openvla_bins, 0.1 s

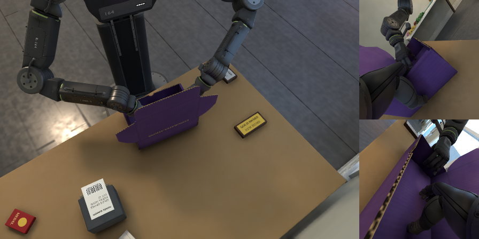R -114 21 1149, 2 65 76, 99 -10 6, 71, tips 9 1 104, 17 86 104, 3 82 105, -11 81 102, -23 81 90. L 24 -51 1170, -9 66 75, 89 -28 35, 8, tips 11 -17 104, 18 -37 97, 5 -38 96, -9 -39 95, -25 -74 92. Base. Camera 1038, 1 -47 -88

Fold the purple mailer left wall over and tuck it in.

128 128 128 128 128 128 217 128 128 128 128 128 128 128 128 128 128 128 128 128 128 128 128 129 130 128 128 128 0 128 128 128 128 128 128 128 128 128 128 128 128 128 128 128 128 128 128
